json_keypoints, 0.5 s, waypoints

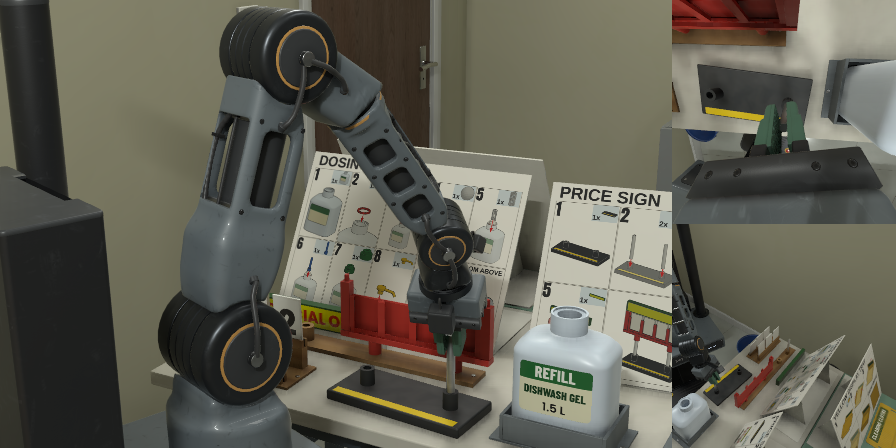R 438 32 118, 32 21 -92, 54 -84 0, 11. Camera -455 -869 663, 59 76 -29, 79 -62 -2
{"arm": {"points": [399.2, 7.1, 228.8, 429.2, 45.4, 118.0, 446.0, 19.4, 117.9]}}

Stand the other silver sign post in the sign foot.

{"arm": {"points": [399.4, 7.4, 228.9, 422.4, 55.9, 118.0, 452.8, 9.1, 117.8]}}
